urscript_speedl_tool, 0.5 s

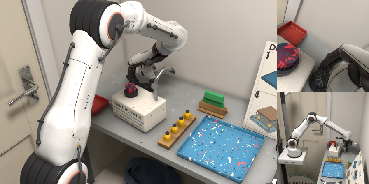R -26 720 1049, 0 100 0, -73 0 68, 51, tips 22 29 176, 34 101 178, 9 101 178, -14 61 80, -31 60 72. Base. Camera 1603, -4 57 82, 100 6 0

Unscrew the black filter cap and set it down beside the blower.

speedl(in_tool([0.000, 0.001, -0.019, 0.00, 0.00, 0.00]), a=5)
rq_move(137)
set_thumb([-0.004, -0.075, 0.015])
set_index([0.005, 0.048, 0.006])
set_middle([0.000, 0.047, 0.010])
set_ring([0.000, -0.002, 0.004])
set_little([-0.002, -0.001, 0.003])
set_base([0.000, 0.000, 0.000])
